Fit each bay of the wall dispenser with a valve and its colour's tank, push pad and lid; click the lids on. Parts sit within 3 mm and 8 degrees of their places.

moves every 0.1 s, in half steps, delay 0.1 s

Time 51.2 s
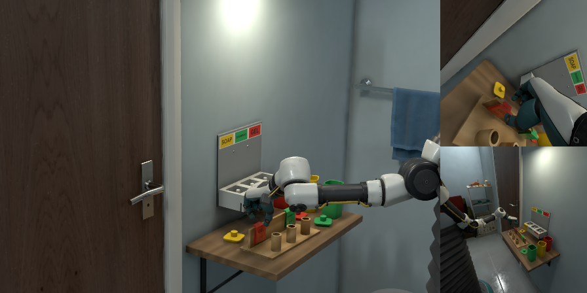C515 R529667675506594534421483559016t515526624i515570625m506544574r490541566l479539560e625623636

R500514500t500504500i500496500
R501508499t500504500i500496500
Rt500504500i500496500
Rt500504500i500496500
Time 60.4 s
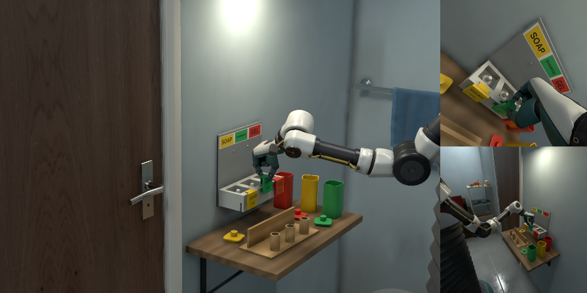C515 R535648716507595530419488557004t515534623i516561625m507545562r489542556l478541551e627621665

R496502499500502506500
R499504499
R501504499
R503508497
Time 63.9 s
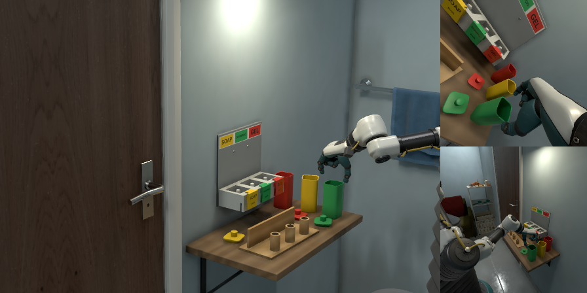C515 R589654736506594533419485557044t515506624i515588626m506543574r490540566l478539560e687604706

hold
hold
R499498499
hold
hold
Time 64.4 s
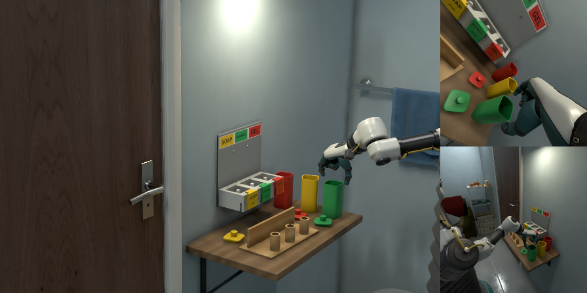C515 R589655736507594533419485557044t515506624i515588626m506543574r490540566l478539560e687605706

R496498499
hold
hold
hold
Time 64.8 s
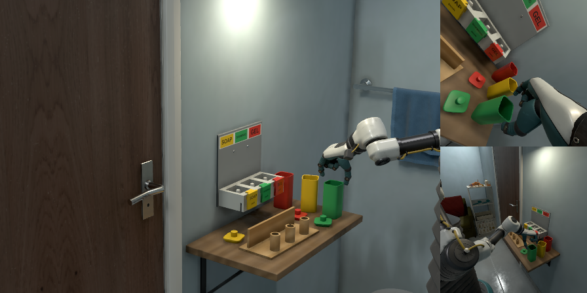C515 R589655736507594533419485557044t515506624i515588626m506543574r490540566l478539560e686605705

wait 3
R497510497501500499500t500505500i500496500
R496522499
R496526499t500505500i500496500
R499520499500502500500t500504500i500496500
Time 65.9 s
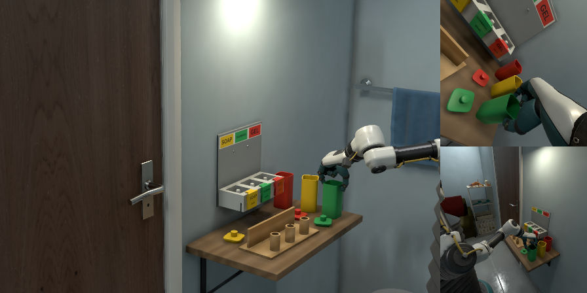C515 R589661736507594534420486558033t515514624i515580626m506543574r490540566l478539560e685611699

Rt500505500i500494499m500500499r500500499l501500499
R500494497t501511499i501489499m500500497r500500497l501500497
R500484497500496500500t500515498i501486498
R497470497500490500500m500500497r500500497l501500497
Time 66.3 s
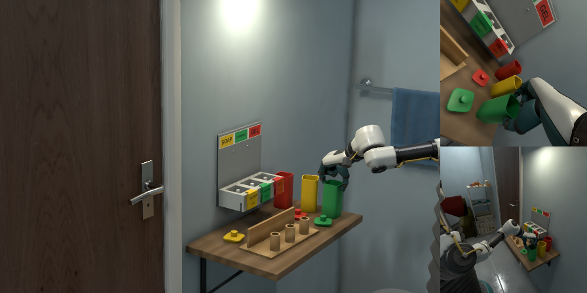C515 R589660736507594534419486557031t515515624i515577625m506543571r490540564l479539557e686610701

R490460496500480500500t500516498i501485498m500500497r500500497l501501497
R482458490500472500500t501516498m500500497r500500497
R469454482500466500500m500500497r500500497l500500498
R458452477500464500500m500500497r500501497l500500498
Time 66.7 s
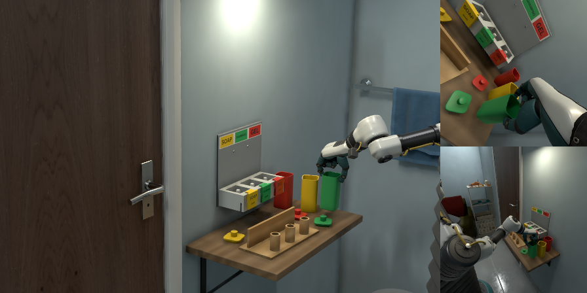C515 R585651735501594535410486541030t515515624i515577626m506543568r490540561l479540554e687597712

R447448474500462500500
R440446472500462500500m500500497r500501498l500501498
R437446472500462500500
R437448472500462500500m500501498r500501498l500501499
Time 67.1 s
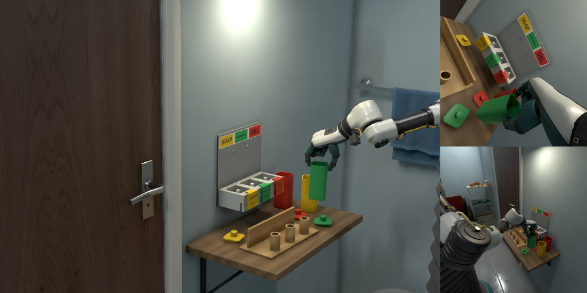C515 R573641730492594534402486515030t515515624i515577626m506543564r490541558l479540552e681589718

R438450476500462500500
R441452479500462500500
R442454483500462500500m500501499r499501499l500501499
R441456485500462500500
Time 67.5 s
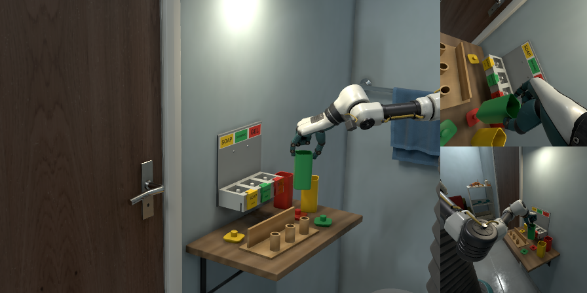C515 R562633726484594530401486491031t515515624i515577626m506544563r490541557l478541551e675591718

R441462488500462500500
R439466489499462501500
R438472493501462501500
R435480496501462501500
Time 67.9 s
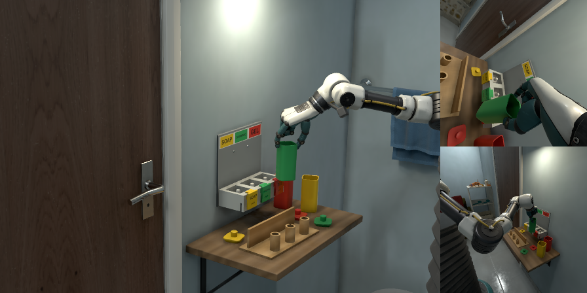C515 R548625723475594524409486462031t515515624i515577626m506545563r490542556l478542551e658599713

R434488497500462500500
R434494497500462500500
R436498500501462501500
R442504500501462501500
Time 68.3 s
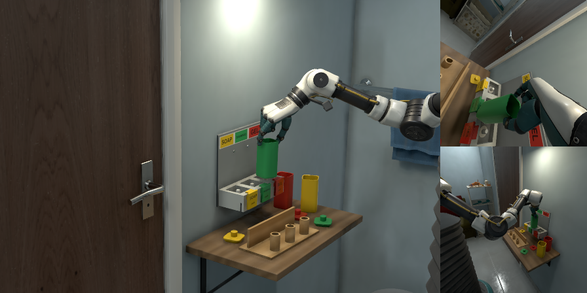C515 R535624723470594517421486441031t515515624i515577626m506545563r490542556l478542551e642602706

R456508501501462501500
R469508499501464501500
R483508500501472501500
R496506499500482500500
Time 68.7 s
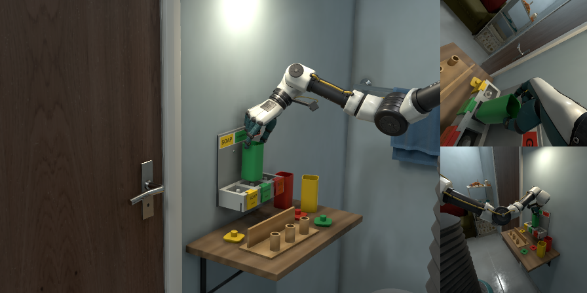C515 R525627723466594508440485421031t515515624i515577626m506545563r490542556l478542551e621595699

R503504497500492500500
hold
hold
hold
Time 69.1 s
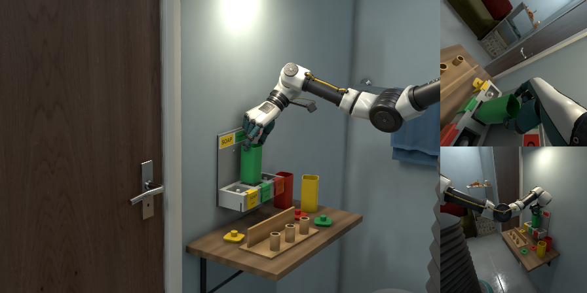C515 R525628723466594506444485419031t515515624i515577626m506545563r490542556l478542551e620594699

hold
hold
R504494496
R506492497
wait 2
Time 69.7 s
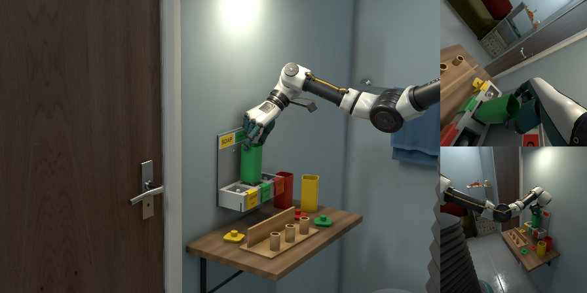C515 R526627723466594507443485419031t515515624i515577626m506545563r490542556l478542551e620594699

hold
hold
Rt500515498r500501500
hold
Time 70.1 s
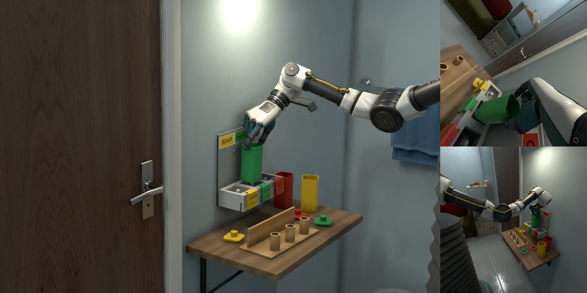C515 R526627723466594506443485419031t515515624i515577626m506545563r490542556l478542551e620594699

hold
R504500493503498500500
R504504490504496499500
R504506490504498499500
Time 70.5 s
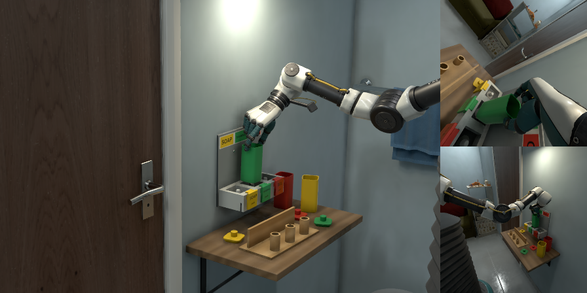C515 R526628722466594507444486418031t514515624i515577626m506545563r490543556l478542550e620594699

R503504494
R503510497
R501514499
R503520497
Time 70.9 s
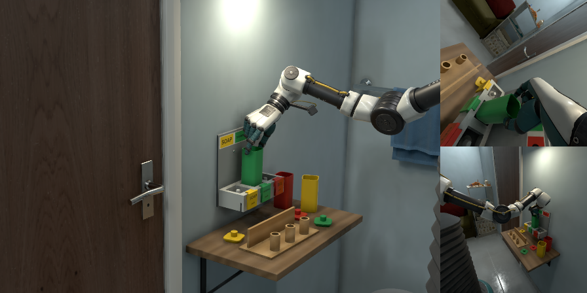C515 R526631722467594508444487418031t514515624i515577626m506545563r490543556l478542550e620595698

R503520497
R503512497
hold
hold
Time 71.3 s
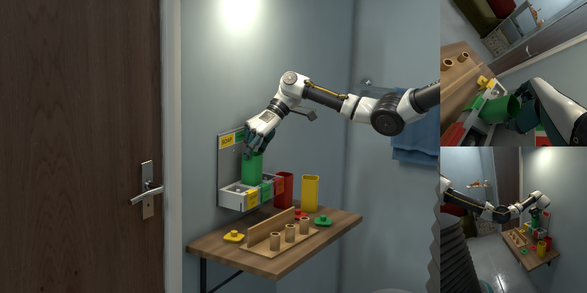C515 R526634722466594508444487418031t514515624i515577625m506545563r490543556l478542550e620596698

R503496497t501512498i502489498
Rt500504500i500496500
Rt500499500i500501500
R503492497t500497500i500503500
R503472497t500496500i500504500
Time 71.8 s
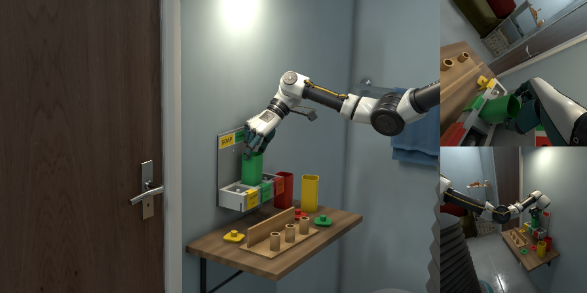C515 R526634722466594508444487418033t513514624i514579626m506545563r490543556l478542550e620596698

R504454499
R513452510504500501500t501498500m500499503r500499502l500499502
R528466526508498503500t501500500m500499506r500497504l500499503
R546488550510498504500t501500500r500498506l501498506
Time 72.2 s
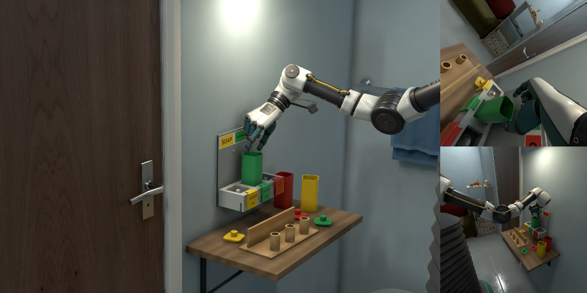C515 R527628723466594509444488418038t514511624i515582626m506545563r490543557l478542551e621595699

R560508570511498506500m500500506r500499504l501499503
R565530576513500504500t501500500m500500506
R565548573513500504500r500500502l500500502
R560562565511498506500
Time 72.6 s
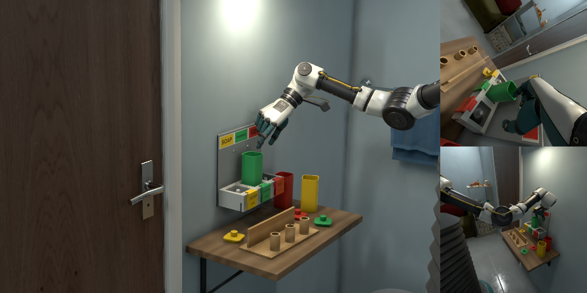C515 R537629737463591516445493416037t514511624i515582626m506544571r490540562l478540556e632594707

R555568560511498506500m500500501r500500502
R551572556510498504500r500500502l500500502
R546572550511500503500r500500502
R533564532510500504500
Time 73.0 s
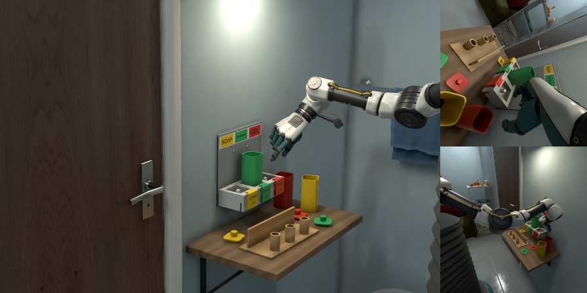C515 R550646753459588523447498415037t515511624i515582626m506544574r490540565l478540558e640594711

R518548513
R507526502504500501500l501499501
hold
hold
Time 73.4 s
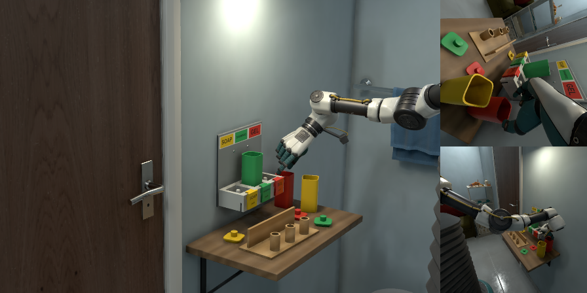C515 R553655757457586527447500415037t515511624i515582626m506544574r490540566l478539560e639595710

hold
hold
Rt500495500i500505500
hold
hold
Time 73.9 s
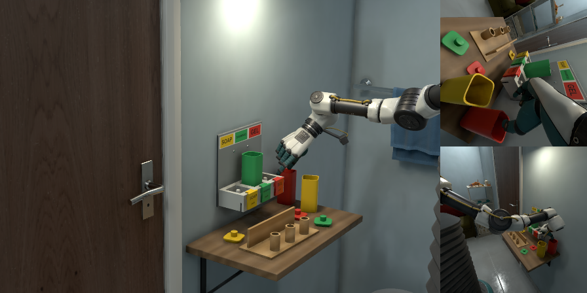C515 R553655757457586527447501415039t515510624i514584626m506544574r490540566l479539560e639595710

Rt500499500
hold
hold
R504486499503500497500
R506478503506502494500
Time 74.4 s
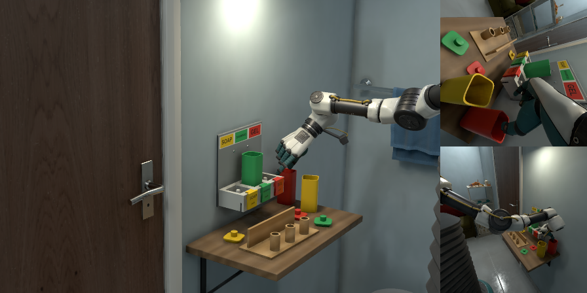C515 R553655757458586528447501415044t515506624i515587626m506544574r490540566l479539560e639595710

R510480516510504490500
R512488527514504486500
R512492533516506485500
R511494528516506485500
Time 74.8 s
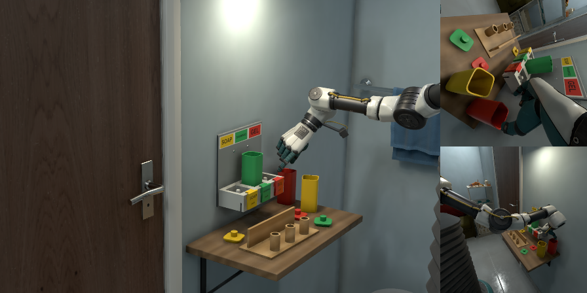C515 R555653762465587535445512417044t515506624i515587626m506544574r490540566l479539560e639594710

R508504517512504489500
R504512504507502493500
R504512499
hold
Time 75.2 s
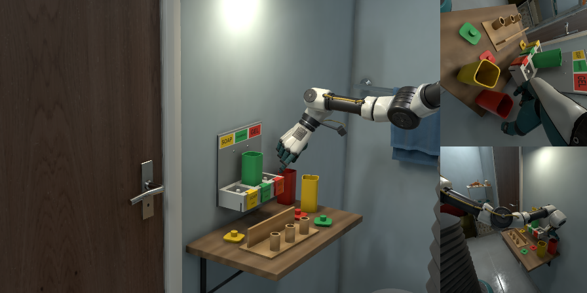C515 R556655766473586542444521420044t515506624i515587626m506544574r490540566l479539560e634594709

hold
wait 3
R503494494
hold
hold
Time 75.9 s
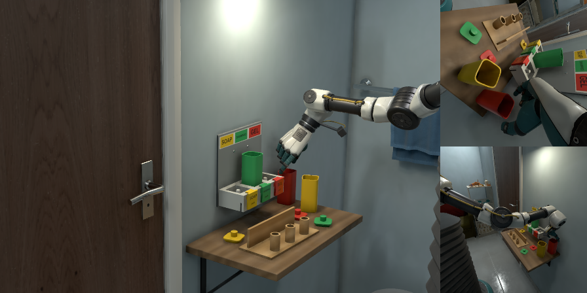C515 R556655766473586542444522420044t515506624i515587626m506544574r490540566l479539560e634594709

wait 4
R501508496501500501500t500505500i500496500
R503520497501502501500
R503524497i500496500
R503520497t500504500i500496500
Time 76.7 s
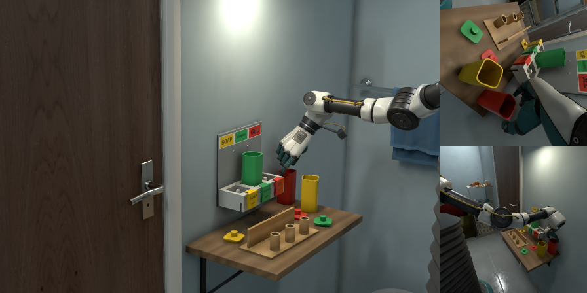C515 R556657766472586543444522420039t515510624i515584626m506544574r490540566l479539560e633594708

R501510496i500496500
Rt500503500i500496500
Rt500503500i500495500
Rt500499500i500499500
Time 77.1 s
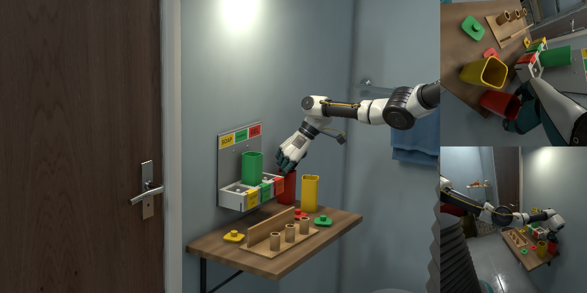C515 R556661766472586543443522420034t515513624i515580626m506544574r490540566l479539560e630594707

Rt501505499i501494499m500500499r500500499l500500499
R503490494t501511499i502489499m500500497r500500497l501500497
R502468493t501515498i502486498
R499442490m500500497r500500497l501501497
R492416477501502501500t500516498i501485497m500500497r500500497l501500497
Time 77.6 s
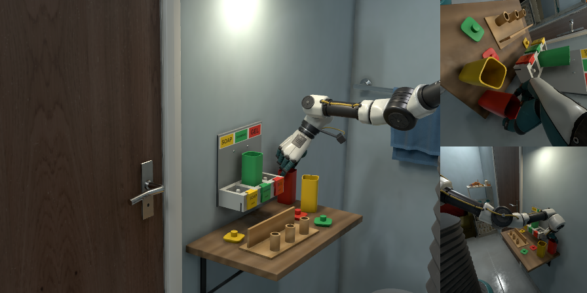C515 R556659766472586543443522420032t515514624i516578625m506544571r490540563l479539557e632594707

R482400461500504500500t500515498m500500497l500500498
R473396451500504500500m500500497r500500497l500500498
R466400447499504501500t501515498i501485498m500500497l500500498
R461414440499504501500m500500497r500501497l500501498
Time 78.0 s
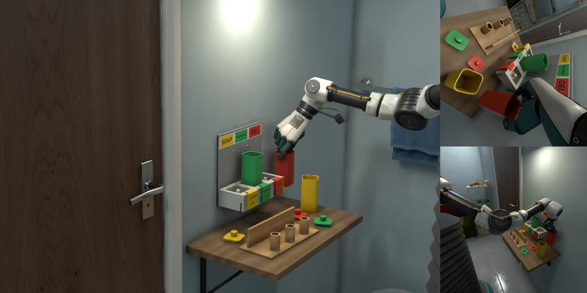C515 R551638758473586544442522422031t515514624i515578625m506544567r490540560l479539554e640595711

R457426436500504500500
R452450427500504500500m500500497r500501498l500501498
R448472423
R459498437500502500500
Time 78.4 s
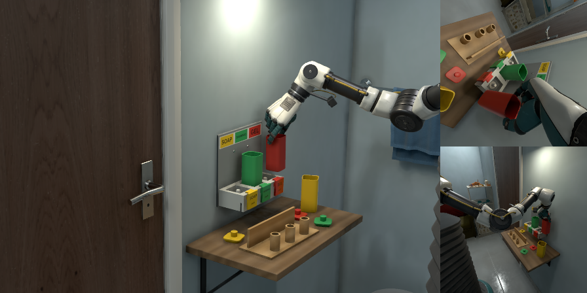C515 R543626746474586544439522423031t515515624i515578625m506544564r490541557l479540552e635596707

R474510459500502500500m500501499r500501499l500501499
R489510480
hold
Rr499502499
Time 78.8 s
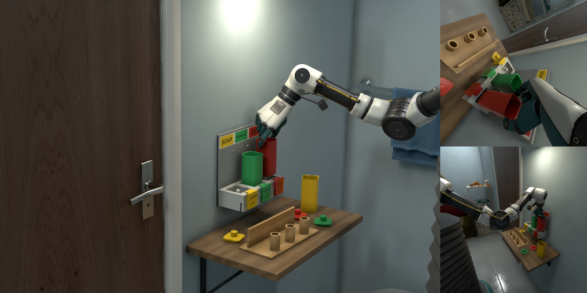C515 R536627737475586545438521424032t515515624i515578625m506545562r490542556l478541551e629600701

hold
hold
hold
hold
R501496499
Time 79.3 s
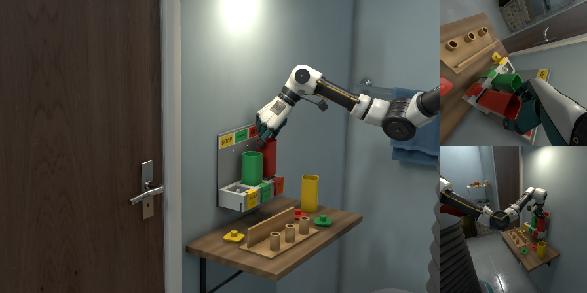C515 R536627737475586545438521424032t515515624i515578625m506545562r490543555l478542550e629600701

hold
hold
hold
hold
hold
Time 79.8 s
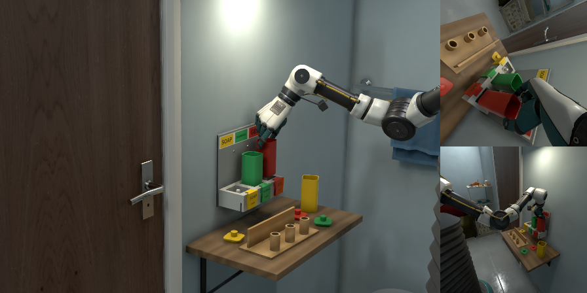C515 R536627737475586545438521424032t515515624i515578625m506545562r490543555l478542550e629600701

hold
R501502499497500503500
R501506499496498504500
R503506497
R503504497
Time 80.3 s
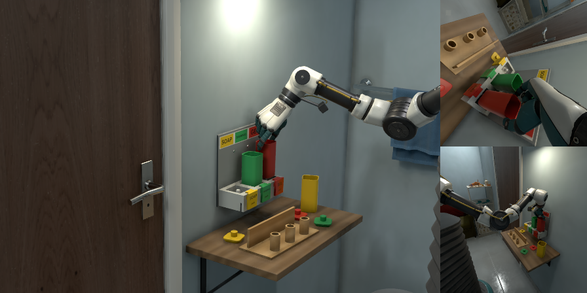C515 R536629737473586543439519423032t515515624i515578625m506545562r490543555l478542550e629600701

R501510496500500503500
R500516497
R503520497
R503520497
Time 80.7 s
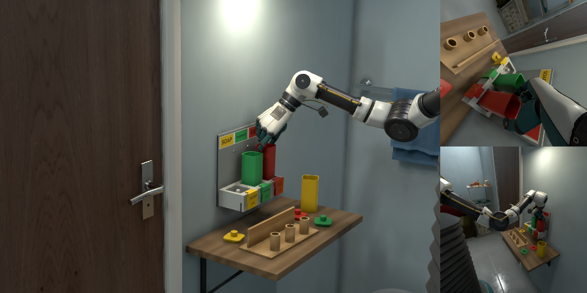C515 R536632737472586542438518423032t515515624i515578625m506545562r490543555l478542550e630601701

R503512497
hold
Rt503515498
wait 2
Rt501508499i501492499
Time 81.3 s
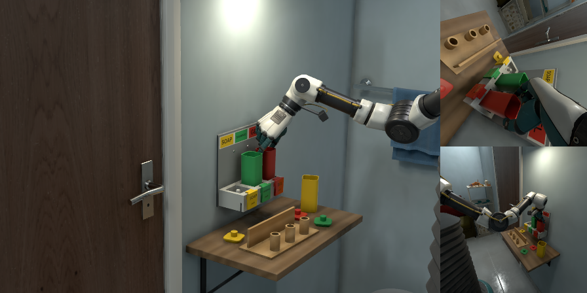C515 R536634737472586543438518423032t515514624i515578625m506545562r490543555l478542550e631602700

R501496499t499500500i500500501
Rt500498500i500502500
R501492499t500497500i500503500
R503474497
R504454496500498500500t500498500
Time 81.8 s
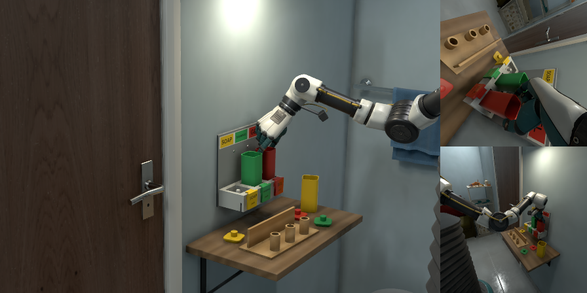C515 R536634737472586542438518423036t515512624i515581626m506545562r490543555l478542550e631601701

R514452497499494499500t500499500i500501500m500500501r500499501l500500501
R528466501496488496500m500499505r500499502
R555484505494482494500m500498507r500498506l501498505
R578500511494478494500t500501500m500498508r500499504l501497505
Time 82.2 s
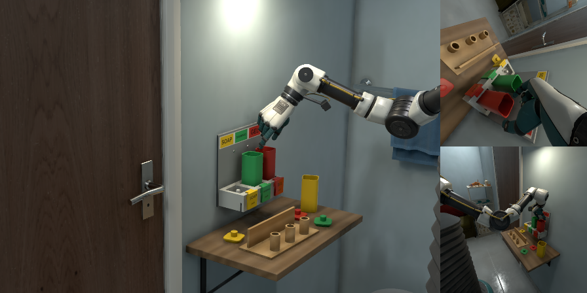C515 R540626737471587539444518419037t515511624i515582626m506544566r490542557l478541552e635598706

R589524520494478494500m500500506r500499506l501499505
R587548524494478494500m500501504r500499505l500500504
R583566528494478494500
R576572530496478493500
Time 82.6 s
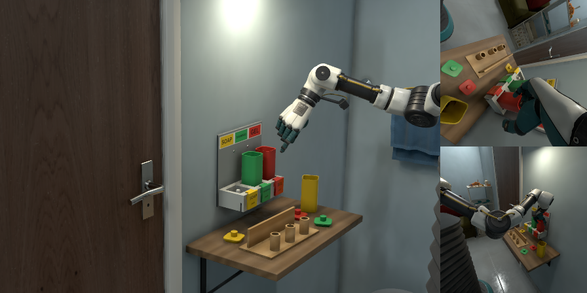C515 R555632741470590532456517412036t515511624i515582626m506543573r490541564l478539557e649593715

R572574531496478493500m500500501r500500501l501500501
R566572528496478493500
R546560519497484494500
R523548506497488494500
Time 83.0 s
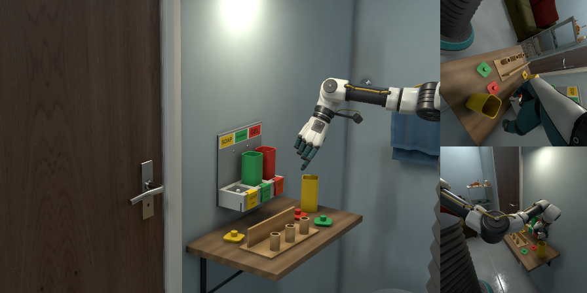C515 R571650748469592524473516405037t515511624i515582626m506544574r490540566l479539559e655592717

R507524499
R501506496
hold
hold
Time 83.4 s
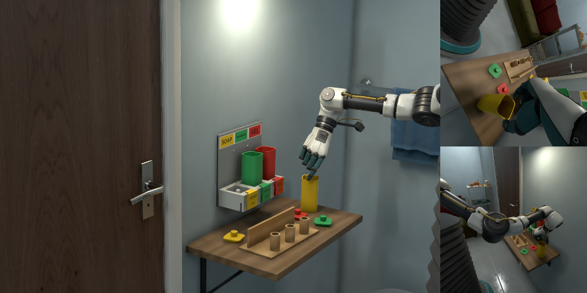C515 R573655749470593522477515404036t515511624i515582626m506544574r490540566l479539559e652594715

Rt500495500i500505500
hold
Ri500504500
hold
